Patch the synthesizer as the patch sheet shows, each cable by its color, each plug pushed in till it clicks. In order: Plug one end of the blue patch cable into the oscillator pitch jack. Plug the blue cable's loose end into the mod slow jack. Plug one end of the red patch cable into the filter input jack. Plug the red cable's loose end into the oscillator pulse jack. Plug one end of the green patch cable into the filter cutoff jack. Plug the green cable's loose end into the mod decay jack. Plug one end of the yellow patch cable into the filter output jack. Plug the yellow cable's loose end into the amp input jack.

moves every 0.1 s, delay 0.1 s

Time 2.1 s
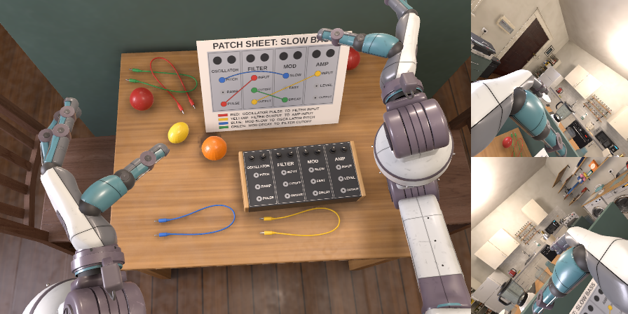C569 R551646378430515570570491571119t521486652i530630654m506630655e612749326 L454630310539515591590514459119t521513652i530370654m506370654e402727231

R500481500e486487495 L500481501e507485504
R499480501e483486495 L500480501e508484506
R499480501e482486494 L500480501e508484506
R499479500e479486494 L500479500e509484508
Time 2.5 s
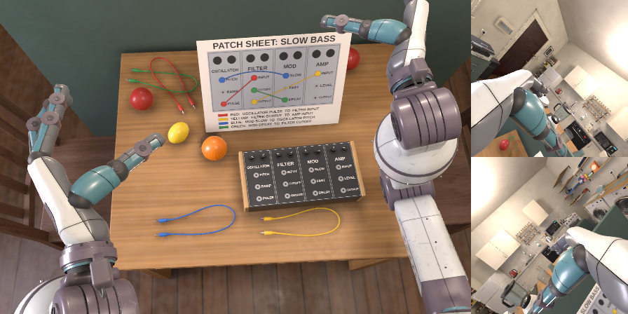C569 R551637378430515570570491571119t521486652i530630654m506630655e606743324 L454621311539515591590514459119t521513652i530370654m506370654e405720233

R499481501e479487493 L499481500e509486508
R500484501e479489492 L499484501499500500500e509488507
R499488501e479493490 L500488502e510491506
R500493501e477498491 L500492502e510497508
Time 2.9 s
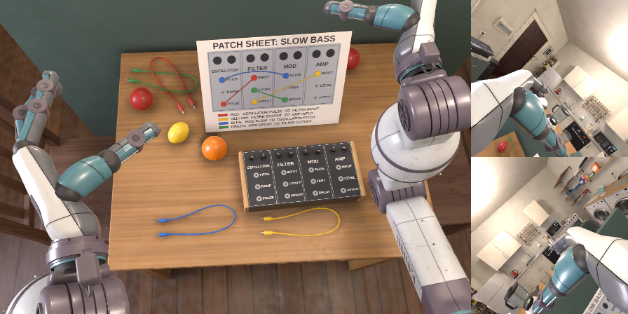C569 R551630378430515570570491571119t521486652i530630654m506630655e597737321 L454614311539515591590513459119t521513652i530370654m506370654e408714236

R500498501e479501494 Le508502508
R499501501e487502497 L500501501
hold
hold
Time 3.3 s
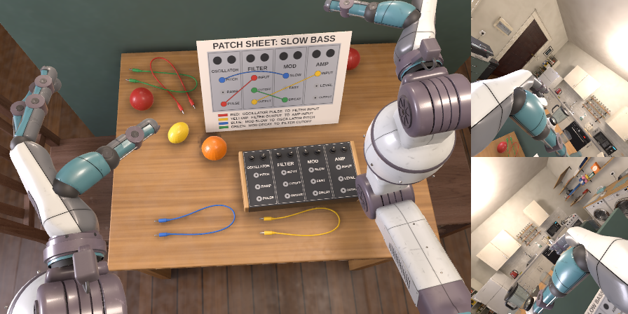C569 R550629379430516570570491571119t521486652i530630654m506630655e589738318 L453613312539515591590513459119t521513652i530370654m506370654e412714239

hold
hold
B500501499
B499503498
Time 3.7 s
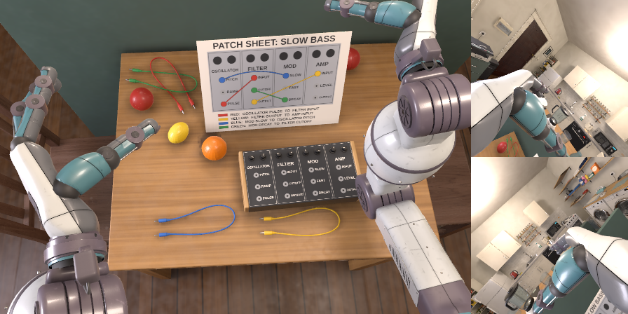C569 R551629379431515570570491571119t521486652i530630654m506630655e589737318 L454613311539515591590513459119t521513652i530370654m506370654e412714239

B499505496
L499499499 B499508495
B498510493
B498512492
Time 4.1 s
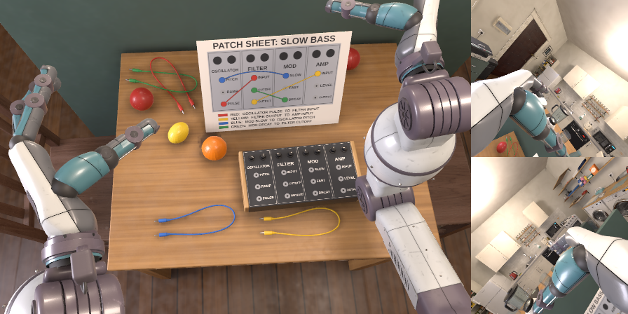C569 R551629377431515571571491570119t521486652i530630654m506630655e589737316 L453613311540515590590513458119t521513652i530370654m506370654e410714239

B498514490
B497516489
B497518487
B497520486
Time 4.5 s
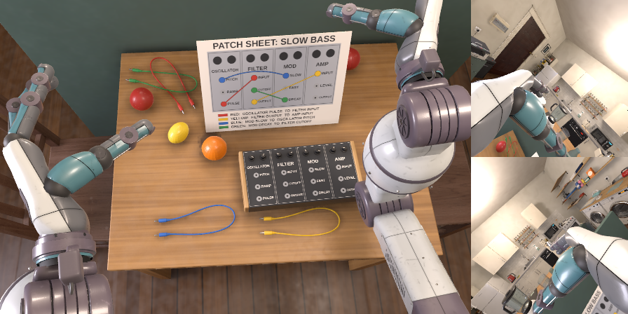C569 R552629375434515573573491568119t521486652i530630654m506630655e588737312 L452613312543515589588513455119t521513652i530370654m506370654e407714240

B496522484
B496524483
B496526482
B496527481
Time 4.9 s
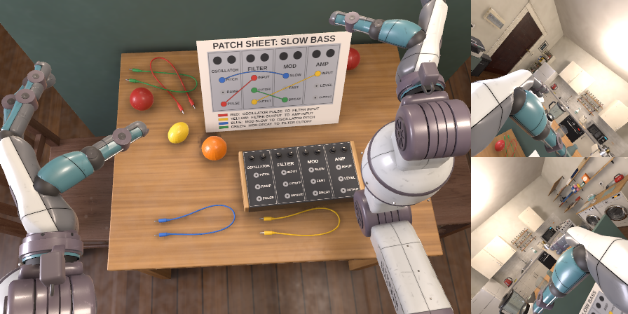C569 R553629370437515576576491564119t521486652i530630654m506630655e586737306 L450613312547515587586513451119t521513652i530370654m506370654e402714243

B495529480
B495530478
B495532477
B495533476
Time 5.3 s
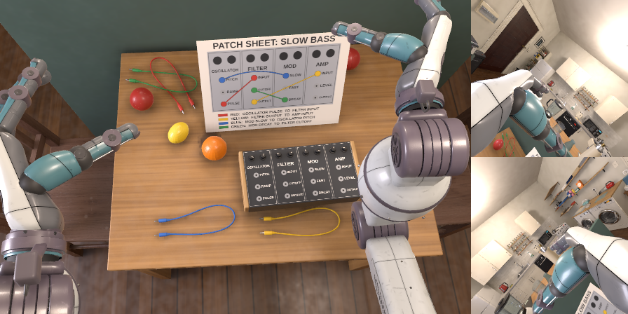C569 R554629364442515580580491559119t521486652i530630654m506630655e583737299 L448613312553515584583513446119t521513652i530370654m506370654e396714246

B494534476
B494536475
B494537474
B494538473
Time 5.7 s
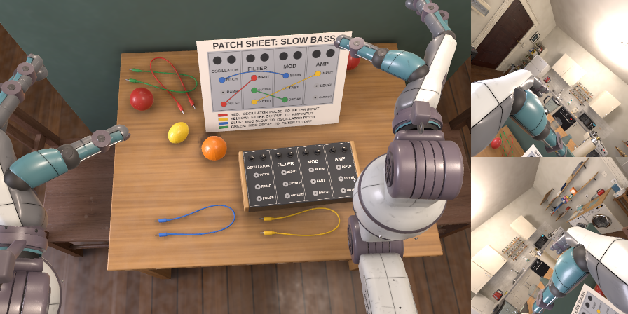C569 R555629356448515584584491553119t521486652i530630654m506630655e580737289 L446613313559515580579513440119t521513652i530370654m506370654e389714251

B494538473
B494539472
B494540472
B494541472
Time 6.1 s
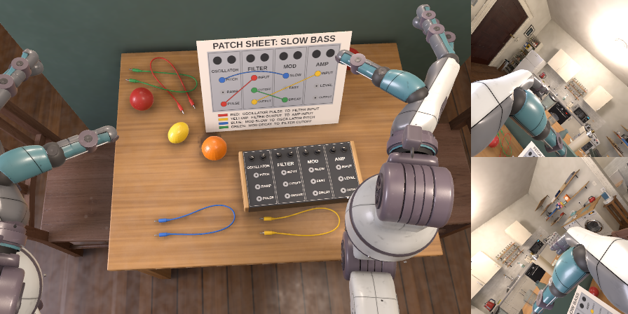C569 R556629348456515588588491546119t521486652i530630654m506630655e575737279 L443613314565515574573513433119t521513652i530370654m506370654e381714257

B494541472
B494541471
B494541471
B493541471
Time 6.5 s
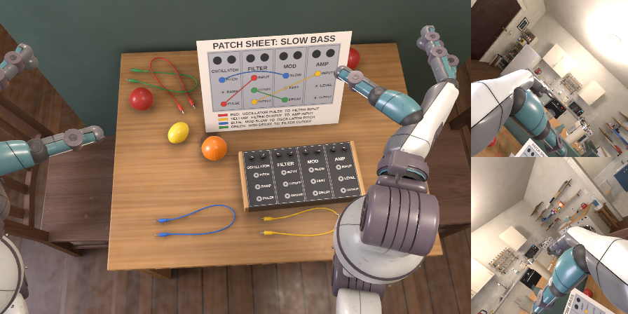C569 R555629339463515592592491538119t521486652i530630654m506630655e568737269 L440613315571515569567513427119t521513652i530370654m506370654e374714263

B493541471
B494541471
B494540471
B494540472
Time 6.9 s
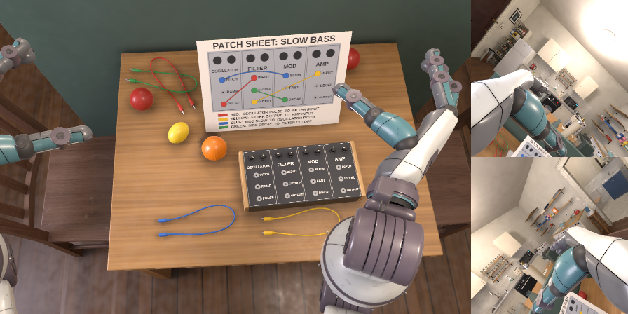C569 R554629330471515595595491530119t521486652i530630654m506630655e561737260 L437612316577515562561513422119t521513652i530370654m506370654e367714271

B494539472
B494539472
B494538473
B494537474
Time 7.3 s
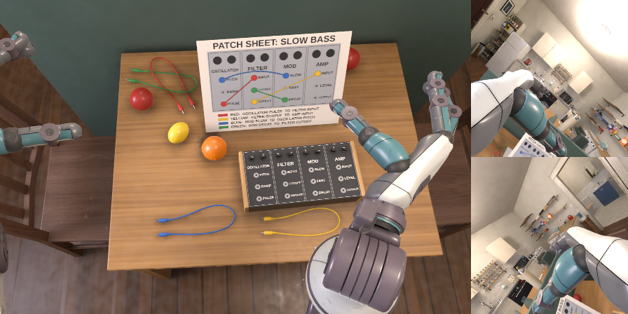C569 R553629322480515597597491522119t521486652i530630654m506630655e553737251 L435613318582515555554513417119t521513652i530370654m506370654e361714279

B494535475
B494534476
B495534477
B495533477
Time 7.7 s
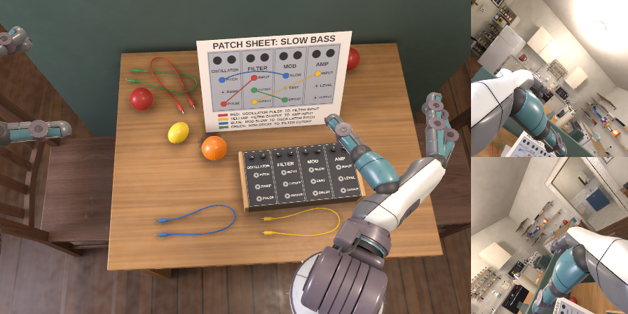C569 R550629315487515598598491515119t521486652i530630654m506630655e546737244 L432613319586515549547513413119t521513652i530370654m506370654e356714286

B495531478
B495529479
B496527481
B496525482
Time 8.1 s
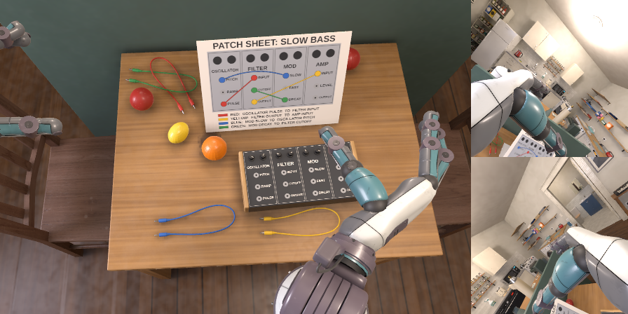C569 R548629309493515599599491508119t521486652i530630654m506630655e538737238 L430613321589515543542513410119t521513652i530370654m506370654e352714293

B496524483
B496522484
B497520486
B497518487
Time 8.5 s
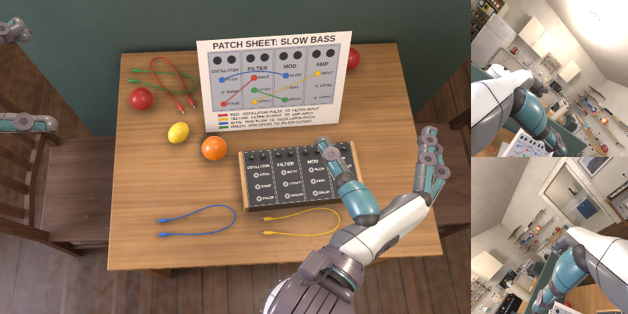C569 R546629304498515599600491503119t521486652i530630654m506630655e533737234 L429613322591515539537513408119t521513652i530370654m506370654e349714298

B497517488
B497515490
B498512492
B499510493
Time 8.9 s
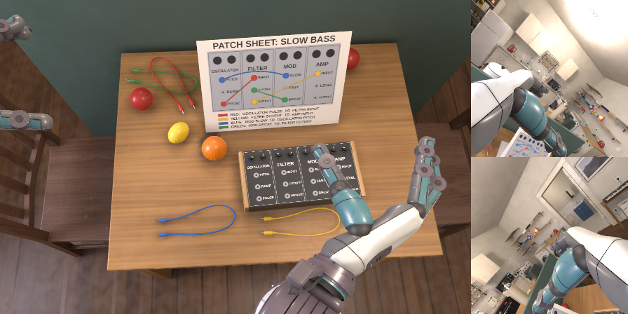C569 R544629301501515599600491500119t521486652i530630654m506630655e529737231 L428613323592515536534513407119t521513652i530370654m506370654e347714302

B499508494
B499505496
B499503498
hold
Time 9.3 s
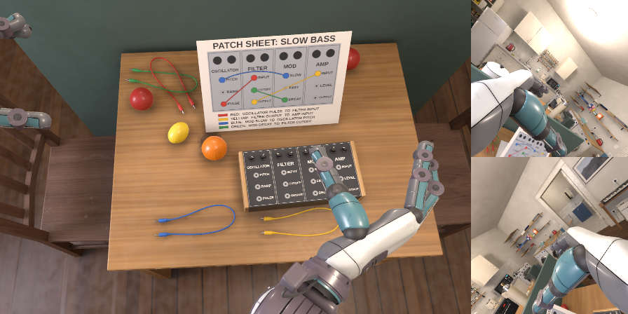C569 R544629300503515599600491498119t521486652i530630654m506630655e527737230 L428613324593515535533513406119t521513652i530370654m506370654e347714304

hold
hold
hold
Ri499500500m500498500
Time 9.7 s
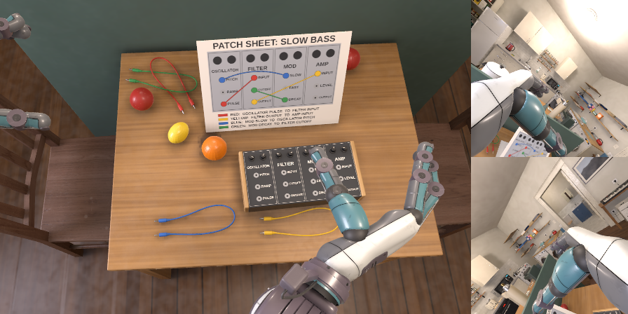C569 R544629300503515599600491498119t521486652i530630654m506630655e526737230 L428613324593515534533513406119t521513652i530370654m506370654e347714304

Ri497500500m500476498
Ri494500500m500446482
Ri493500499m502434454
Rm503453449
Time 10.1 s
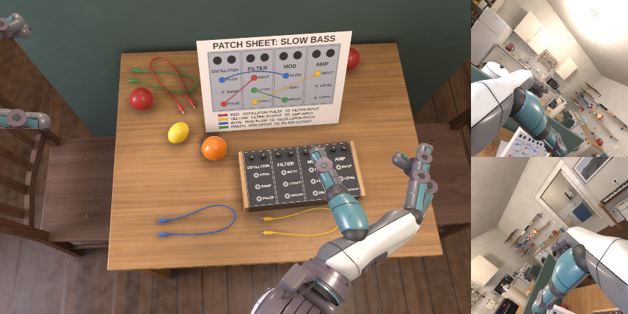C569 R544629300503515599600491498101t521486652i525629653m505587644e526737230 L428613324593515534533513406119t521513652i530370654m506370654e347714304

Rm502480464
hold
Rm500499492
Ri499499500m500500494
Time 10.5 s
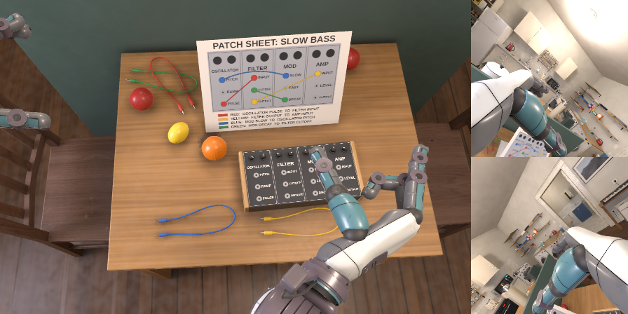C569 R544629300503515599600491498083t521486652i522626654m508554598e526737230 L428613324593515534533513406119t521513652i530370654m506370654e347714304

R495508500t500503501i500496501m500500496
R487521500500499500500t500507501i500494500e502517487
R481533500498494500500t500510501i500493499e501527480
R479539500496488500500t500511501i500493499e501531475
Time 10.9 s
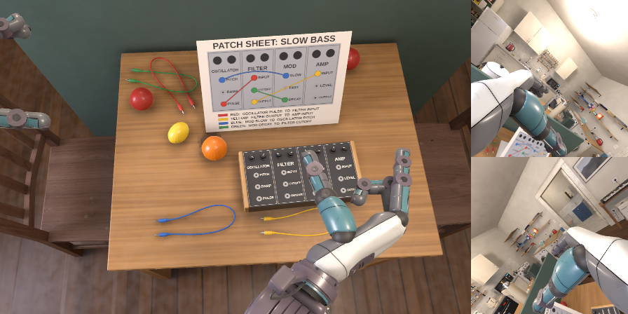C569 R540635300502516599600491500074t522492653i522618656m508554593e526741228 L428613324593515534533513406119t521513652i530370654m506370654e347714304

R478540500495483500500t500510500i500492499e503530472
R480539500495481500500t500510500i500491500e503528473
R482536500495481500500t500511500i500490496e499526477
R482534501494480501500t500509498i501490490e496522480
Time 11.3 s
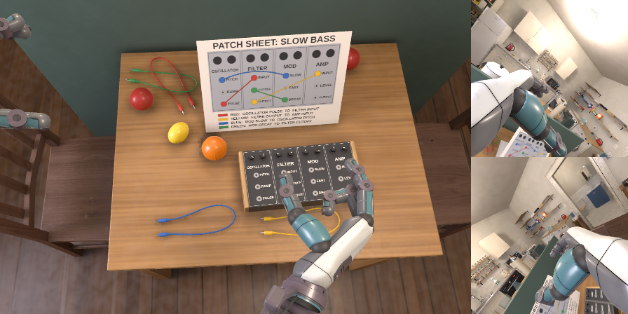C569 R530652300478522595597491524055t522505653i522607654m508554593e527753217 L428613324593515534533513406119t521513652i530370654m506370654e347714304

R482532501494480501500t500510492i502490485e497519481
R483532501494481501500t501510486i502491485
R484532501494481501500t502510482i502491491
R485531501494481501500t502507487i502491496
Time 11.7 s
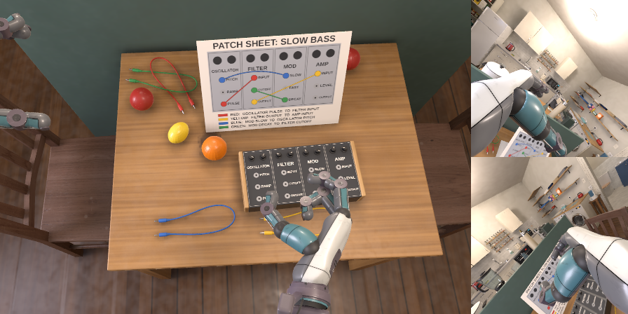C569 R521666300453530583586495550033t523519643i524592637m508554593e525762209 L428613324593515534533513406119t521513652i530370654m506370654e346714304

R484532502494481501500t501508493i501494499
R483532502494481501500t500509499i501495500
R482533503493481501500t500509500i500495500
R481535503493481500500
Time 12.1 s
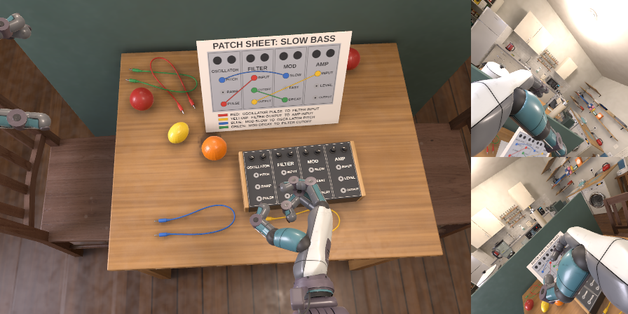C569 R512680300432536564569502572019t524530633i526584635m508554593e524768203 L428613324593515534533513406119t521513652i530370654m506370654e347714304

R480537503493481500500t500501500i500498500
R478540503492482500500t500501500
R475543503492483499500t500502500
R473545503493485498500t500501499i500498499e490511492
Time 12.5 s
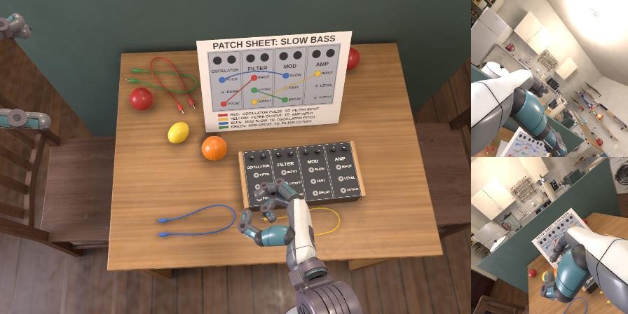C569 R502697300418542540548510587013t524534634i526581635m508554593e523772198 L428613324593515534533513406119t521513652i530370654m506370654e347714304

R472546502494487497500t501504498i501494498m500500497e488513491
R471546502495490496500t500500499i500499500m501500500e488514488
R472546501496493495500t500500501i500502501m500500501e487515485
R472546501498495495500
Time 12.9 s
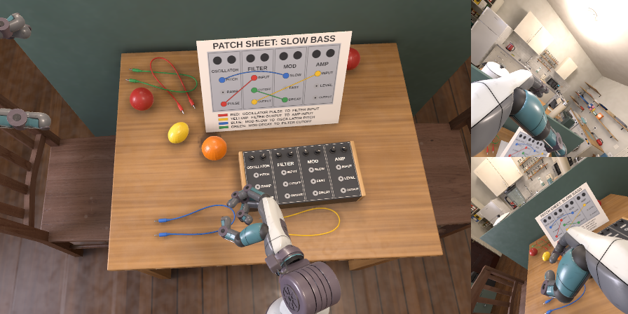C569 R490717300415548522533516593009t524536632i526578634m509554592e518777193 L428613324593515535533513406119t521513652i530370654m506370654e347714304

R471545500499497494500
R471546499500499493500
R471546499502500493500
R470546499503501493500
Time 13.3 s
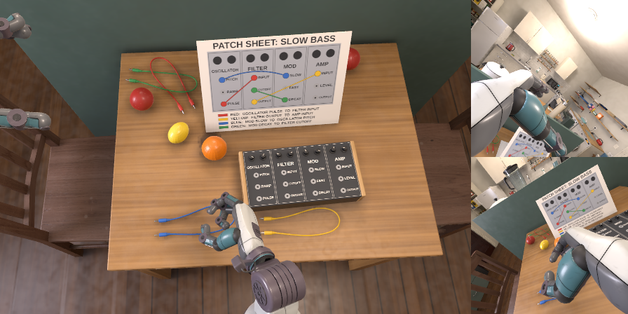C569 R478737300419556518531513594011t524535634i526581635m508554593e511785185 L428613324593515534533513406119t521513652i530370654m506370654e347714304

R470545499503502493500
R470545499504502493500
R471547499504501493500e473517471
R472548498503501494500
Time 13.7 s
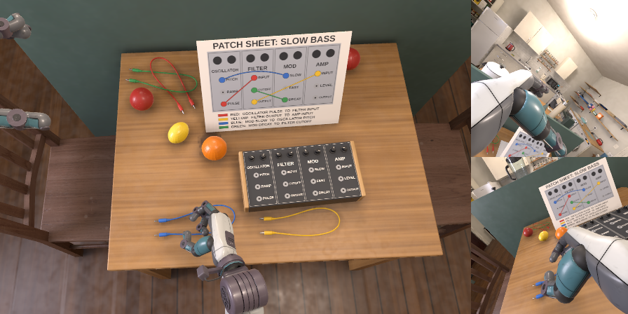C569 R465757299426563523533505594011t524535634i526581635m508554593e502793173 L428613324593515534533513406119t521513652i530370654m506370654e347714304

R474545499502500495500
R478543499501498496500e493506478
R484538499e500503481
R490531500501500499500
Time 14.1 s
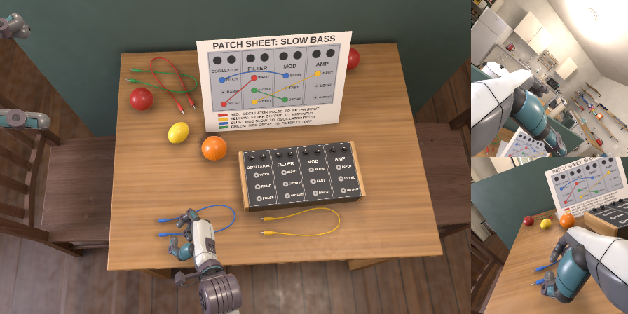C569 R455777299430567523532501595011t524535634i526581635m508554593e494797162 L428613324593515534533513406119t521513652i530370654m506370654e347714304

R495520500
R497508500500500500500
hold
R500500500
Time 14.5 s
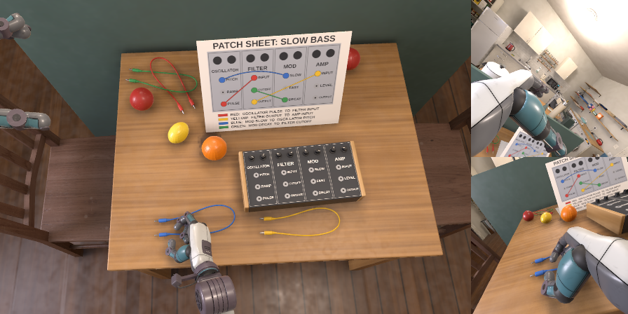C569 R453784299430568524532500595011t524535634i526581635m508554593e492798158 L428613324593515534533513406119t521513652i530370654m506370654e347714304

hold
R495501501
R487503503e498500502
R482507505e506498502
R483511505e506498501
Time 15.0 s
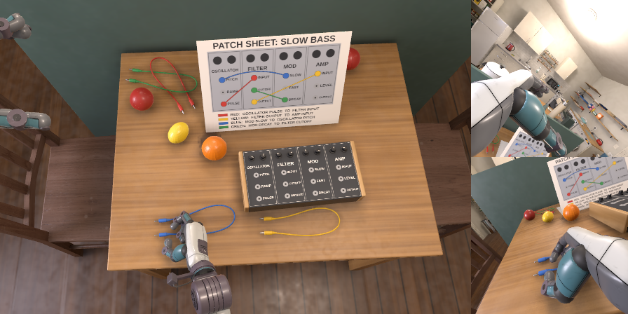C569 R449784300430568524532500595011t524535634i526581635m508554593e492798158 L428613324593515535533513406119t521513652i530370654m506370654e347714304

R488514503e500501498
R494513501
R497512500t499500500
R497512500
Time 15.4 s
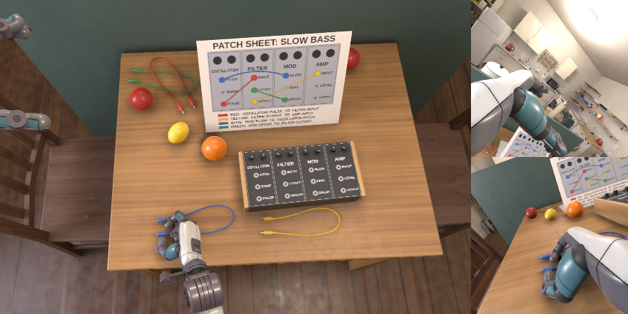C569 R446787301431568525532499595011t526536633i526581635m508554592e493798159 L428612323593515534533513406119t521513652i530370654m506370654e347714304

Ri499500500m501500501
Rt497499501
hold
Rt497499501
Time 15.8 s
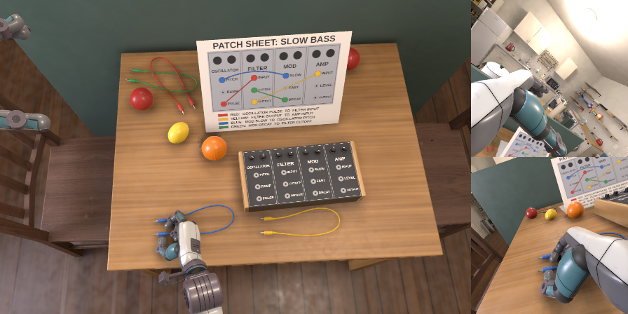C569 R445787301431568525532498595011t526536632i526581635m509554592e493798158 L428612323593515534533513406119t521513652i530370654m506370654e347714304

R499507500t496499501
R501500500
R499497501t496499502m500500501
R496498501
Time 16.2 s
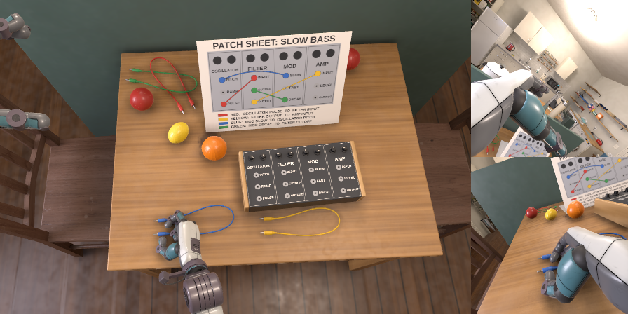C569 R445787301431568524532500595011t523536633i526581635m509554593e493798159 L428613324593515535533513406119t521513652i530370654m506370654e346714304

R495505501t499499501
R495513501
R496514501
R496513501
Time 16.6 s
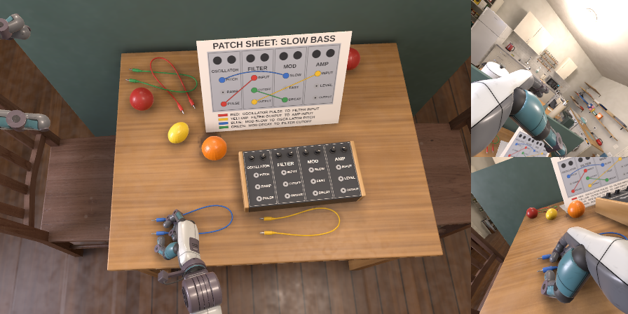C569 R444787301430568524532499595011t524536633i526581635m509554593e492798159 L428612323593515534533514406119t521513652i530370654m506370654e347714304

hold
Rm500500499
Rt497498502
Rt498499502i500499500
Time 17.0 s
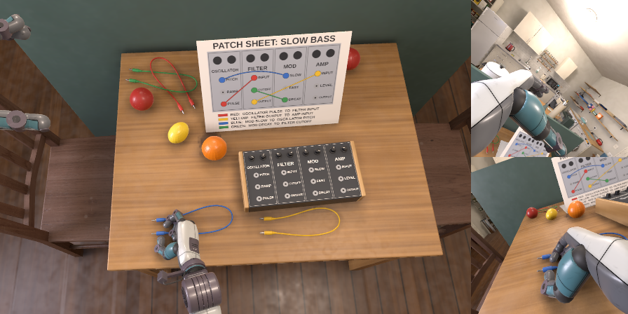C569 R444787301431568524532499595011t525536632i526581635m508555592e492798159 L428612323593515534533513406119t521513652i530370654m506370654e347714304

Rt499503501i501495500m500500501
hold
Ri501495500
Rt498502500i500495500
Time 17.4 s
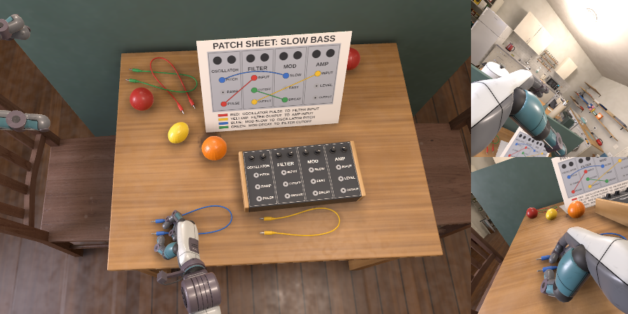C569 R444787301431568525533499595007t526538633i527577635m508555592e492798159 L428612323593515535533513406119t521513652i530370654m506370654e347714304

Rt498502500i500495500
R496512501499500502500t498503500i500495500
Rt498503501i501495500
Rt498504501i501495500
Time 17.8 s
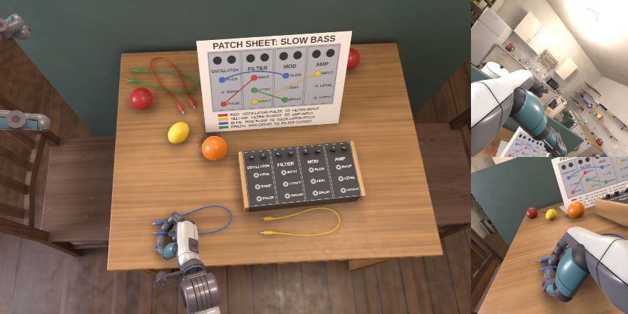C569 R444788302432568526533498594003t526540633i527572635m508555592e492798159 L428612323593515534533513406119t521513652i530370654m506370654e347714304

Ri501495500
Rt498501500i500498499
Rt498504498i501496497m500499497
Rt498505498i501495497m500500496
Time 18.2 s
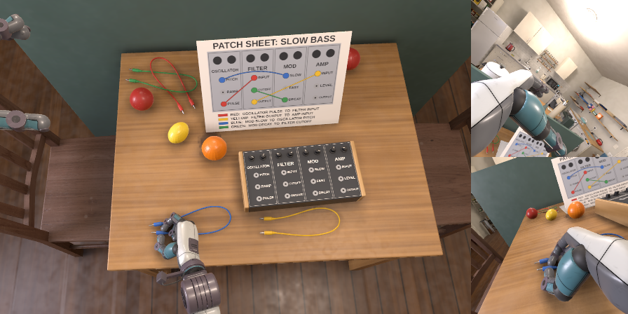C569 R444787302431568525533498594000t527541633i528569636m508555592e492798159 L428612323593515535533513406119t521513652i530370654m506370654e347714304

hold
Rm501500496
Ri500496499m501500496
hold
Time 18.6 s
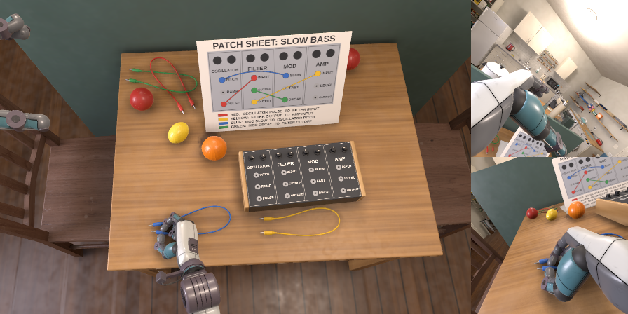C569 R444788302431568525533498594000t527542632i528568635m508556588e492798159 L428612323593515535533513406119t521513652i530370654m506370654e347714304

Rm500500496
R498511500t499506499i501495498
R498506500t499512495i502489494m500500496
R498499500t500520491i503482489
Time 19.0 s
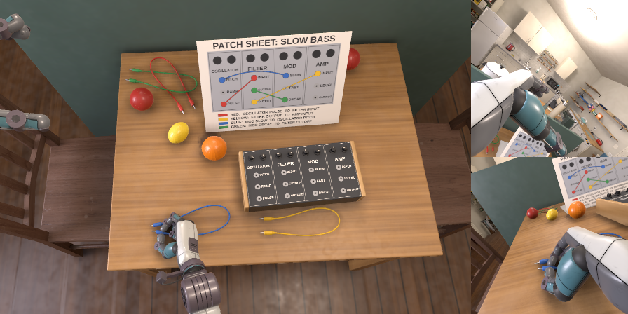C569 R444788302431568525532498595000t527542633i528567635m508556585e492798159 L428612323593515535533513406119t521513652i530370654m506370654e347714304

R499490500t501522488i504480487m501500497
R501482500t501523488i504479487m501500497
R502477500t501520489i503481488m500500497
R502478500t501516492i503484491m500500497
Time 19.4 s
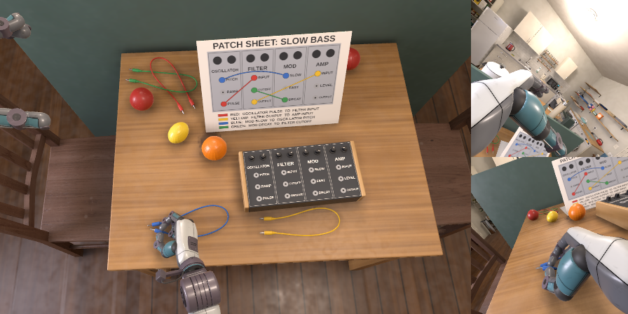C569 R444782302430568524533500594000t526544634i528568636m509556581e492798161 L428612324593515534533513406119t521513652i530370654m506370654e347714304

R501487500t500512494i502488493m500500497
Rt500511494i502489493
R500500500
hold
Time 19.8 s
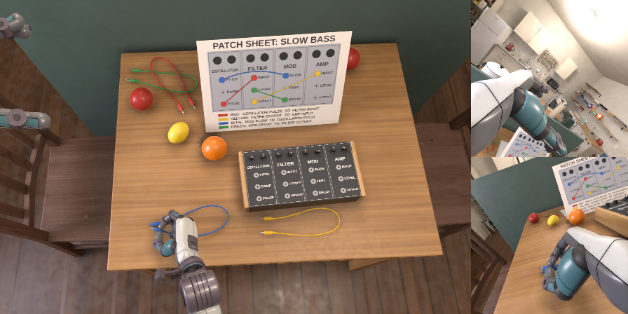C569 R444778302430567524533500595000t526543634i528567636m509556578e493797163 L428613324593515534533513406119t521513652i530370654m506370654e347714304

hold
R504486503500499499500
R509473506501498498500
R512469508504495494500t500512494i502488493m500499501
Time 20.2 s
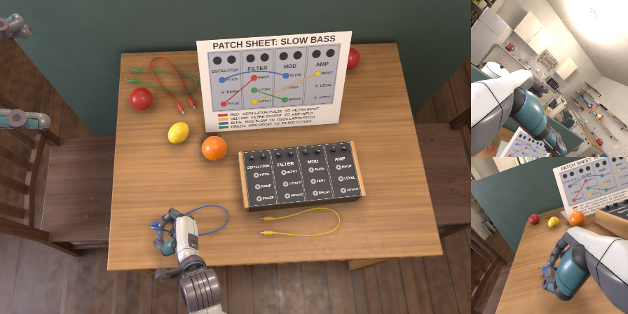C569 R445773302431568524532499595000t526543634i528567636m509556578e494797165 L428612324593515534533513406119t521513652i530370654m506370654e347714304

R512473508507492490500i501489494
R513475508508490488500t500511494m500500501
R514477508509489488500
R515479509509489488500
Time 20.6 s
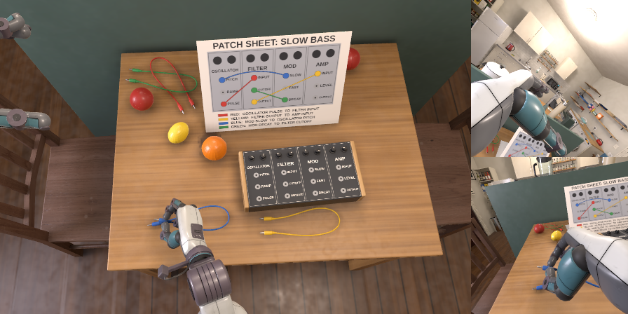C569 R451762306439575523519485597000t525544634i527567636m509556579e504791174 L428613324593515535533513406119t521513652i530370654m506370654e347714304

R516482510508490488500t501512494i502488493
R517484511508490488500t501511495i502489494
R518486511509489488500
R518489510509489488500t501512494i502488493
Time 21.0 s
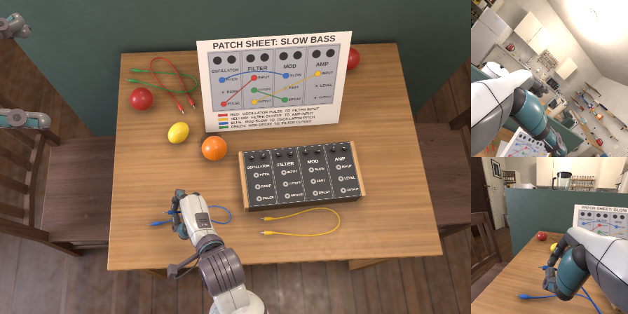C569 R458755310450583525500471596000t525544634i527567636m509556579e517783181 L428613324593515535533513406119t521513652i530370654m506370654e347714304

R518491510509490488500t502514493i503486491
R518492510509490488500t502516491i504484489
R518493511508490488500t502518490i504482488
R518495511508489488500t502521488i504480486
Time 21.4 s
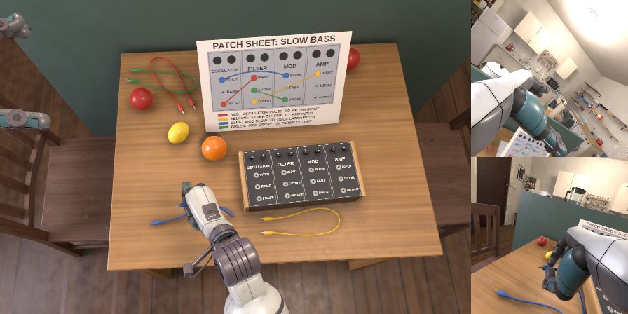C569 R467752315462588529479461589000t525544634i527567636m509556579e528775184 L428613324593515535533513406119t521513652i530370654m506370654e347714304

R518497510509489488500t503523487i505479485
R518497510509490488500
R519498510508490488500t503522487
R518499510508490488500
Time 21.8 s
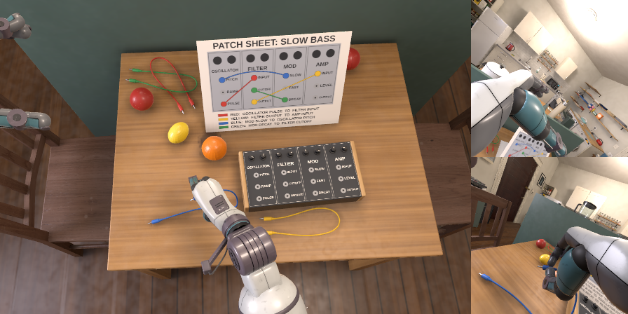C569 R475750320473589536457456579000t525544634i527567637m509556579e536768187 L428613324593515534533513406119t521513652i530370654m506370654e347714304

R518500510509490488500
R518500511509489488500
R519499511509489487500
R519500510508490487500
